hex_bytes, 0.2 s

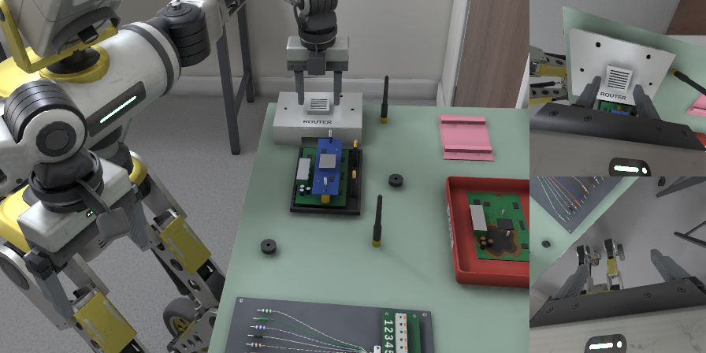R -223 512 440, 0 100 0, -56 0 -83, 110. L 59 648 965, 0 100 0, 99 0 -14, 58. Base. Camera 725, -5 66 75, 100 7 0

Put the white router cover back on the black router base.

8008008008008008000008427F88768008007E1797800800800
